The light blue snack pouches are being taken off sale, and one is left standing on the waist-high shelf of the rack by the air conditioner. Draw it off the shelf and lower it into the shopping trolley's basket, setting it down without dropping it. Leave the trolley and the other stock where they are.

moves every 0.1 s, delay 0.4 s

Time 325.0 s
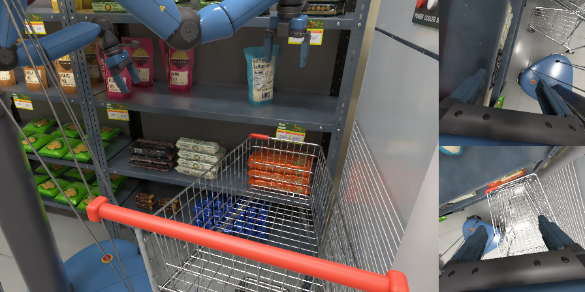C527 R552548476505599515588502453094e481520436 L418583534533594503479511403094e342541477

hold
R500502500 L500503500
R500509500e500509500 L500509500e500509500
R500518500e500518500 L500517500e500518500
R499524500e499523500 L500523500e500521499
R500524500e499522500 L500524500e499520499
R500521500e500521500 L500521500e500520500
R500517500e501520500 L500518500e500520500
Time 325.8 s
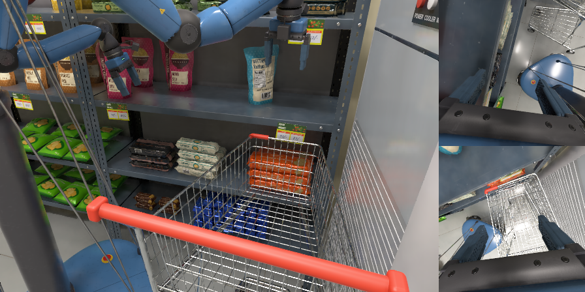C527 R551553476505599515588502453094e481524436 L418588534533594503479511403094e342545477

R500511500e502516501 L500512500e501519501
hold
hold
hold
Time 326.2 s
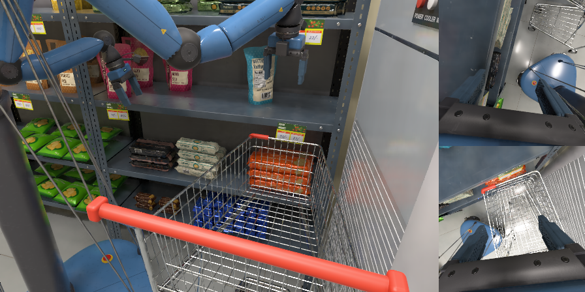C527 R552563476505599515588502453094e481533436 L419598534533594503479511403094e342554477

hold
hold
R496502506500493496500
R492503514501486492500
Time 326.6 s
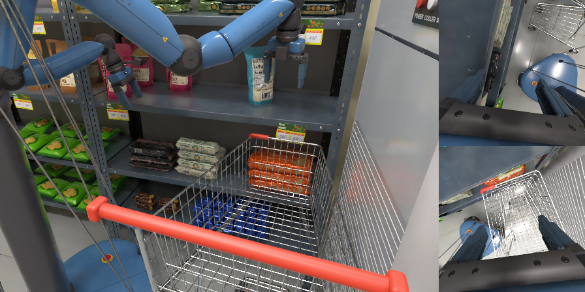C527 R552564476505599515588502453094e481535436 L419599534533594503479511403094e342556477

R487502521501478488500
R482502527501472484500
R479502530500468481500
R479501530498467480500
R479501530497467479500
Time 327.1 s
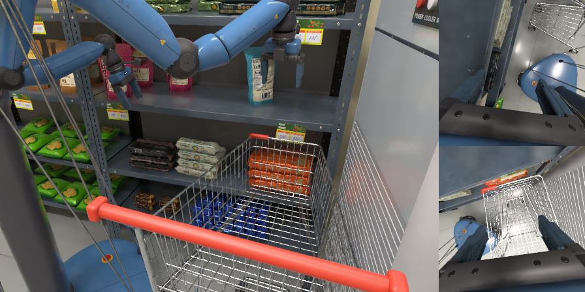C527 R549564480511598517594495467094e476539437 L419599534533594503479511403094e342556477

R478502531496468478500
R478501531494469477500
R479500531492470476500
R479501531491471475500
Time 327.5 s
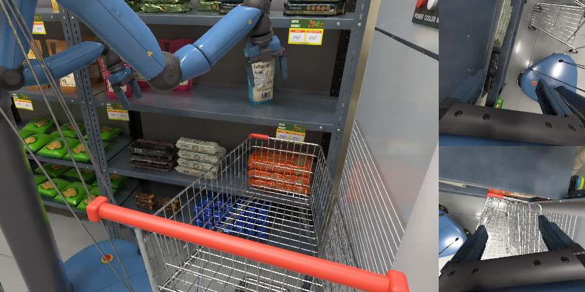C527 R540565493529592525593467515094e463548438 L418599534533594503479511403094e342556477

R479500530490472474500
R481499530488473474500
R483499530487474474500
R485498531486475473500
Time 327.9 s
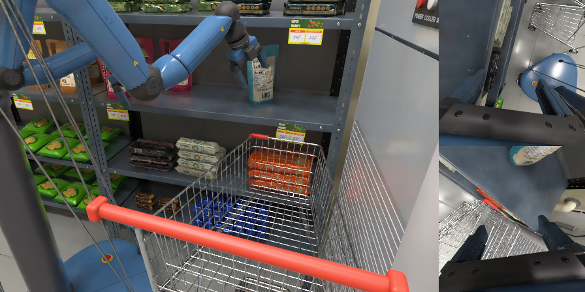C527 R531565507547582534558443558094e450554438 L419599534533594503479511403094e342556477

R488497532485477472500
R493496532485479471500
R497496533484480471500
R501496533485482473500
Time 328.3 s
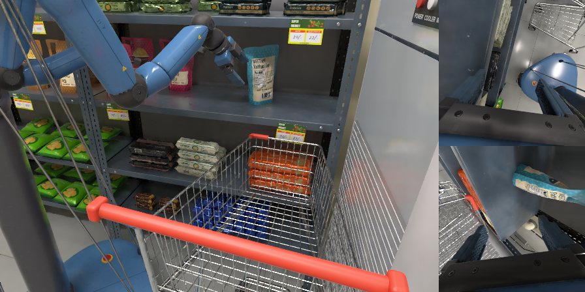C527 R523565521561567542504444583094e442557437 L419599534533594503479511403094e342556477

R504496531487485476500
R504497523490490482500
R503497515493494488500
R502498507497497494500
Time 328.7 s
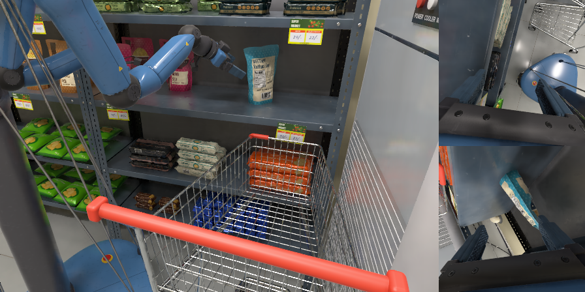C527 R520564536572548550457475587094e439556441 L418599534533594503479511403094e342556477

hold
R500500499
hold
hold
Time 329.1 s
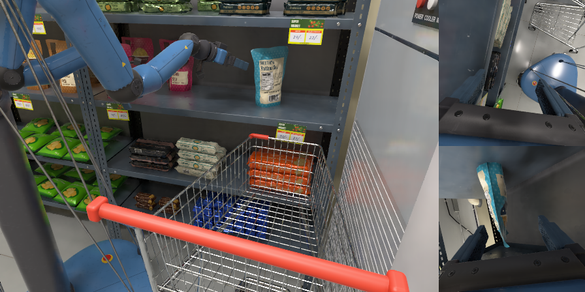C527 R522562545576537554442500581094e440554444 L419599534533594503479511403094e342556477

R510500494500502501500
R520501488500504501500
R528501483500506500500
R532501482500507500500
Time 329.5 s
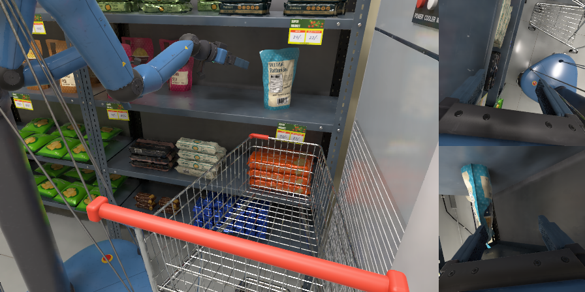C527 R522562545576537554442500581094e440555444 L419599534533594503479511403094e342556477

R531500488500505500500
R528500496500503500500
R526500503500502500500
R524500508
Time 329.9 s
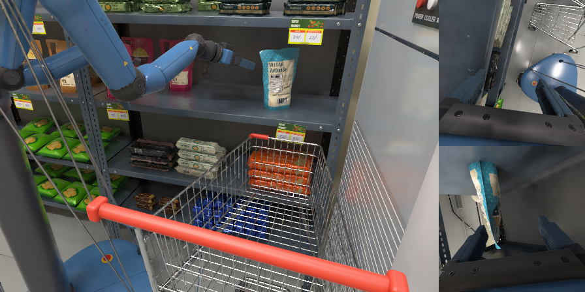C527 R531563539579537549448500585094e444553444 L419599534533594503479511403094e342556477

R523499509
R523500509
R523500510
R523499509
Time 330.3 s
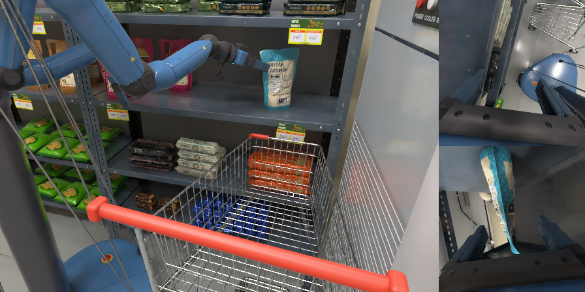C527 R544563539581538545451500587094e450549449 L419599534533594503479511403094e342556477

R519499508
R515500507
R508500503
hold
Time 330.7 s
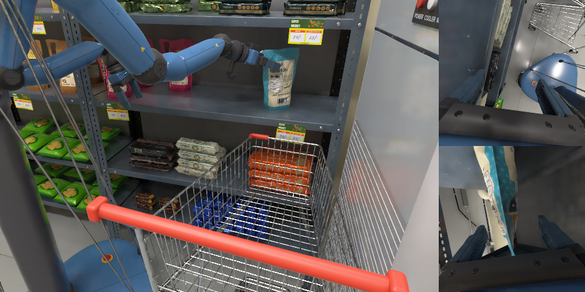C527 R554563543581537545451500587094e458542455 L419599534533594503479511403094e342556477

R500499500
R500499500
hold
hold
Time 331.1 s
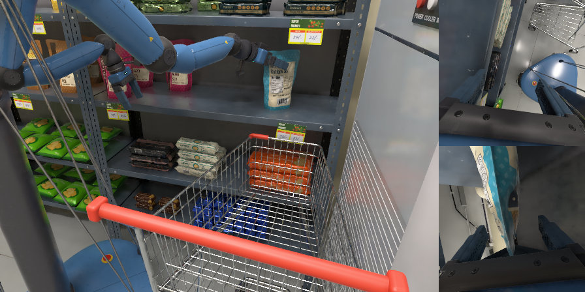C527 R560563545581538545451500587094e461538457 L419599534533594503479511403094e342556477

hold
hold
hold
hold
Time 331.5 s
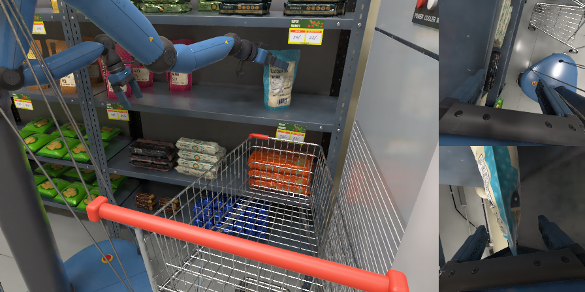C527 R560563545581538545451500587094e461538457 L419599534533594503479511403094e342556477

R500500500500500500494
hold
hold
R500499500500500500494
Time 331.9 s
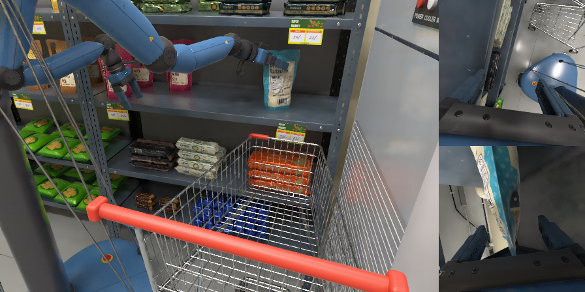C527 R560563545581538545451500587094e461538457 L419599534533594503479511403094e342556477

hold
R500499500500500500494
hold
R500500500500500500494
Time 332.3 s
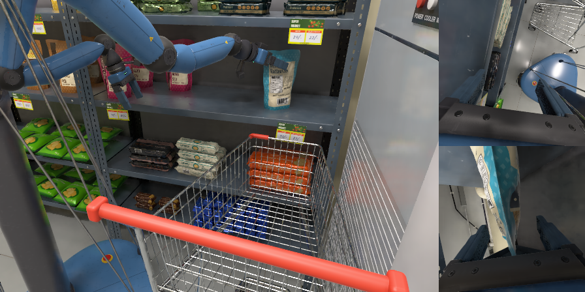C527 R560563545581538545451500587084e461538457 L419599534533594503479511403094e342556477

hold
R499500500500500500494
hold
R500500499500500500494
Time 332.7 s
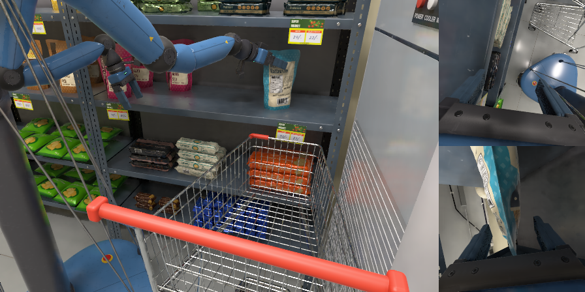C527 R560563545581538545451500587072e462538457 L419599534533594503479511403094e342556477

hold
R500500500500500500494
hold
R500499500500500500494
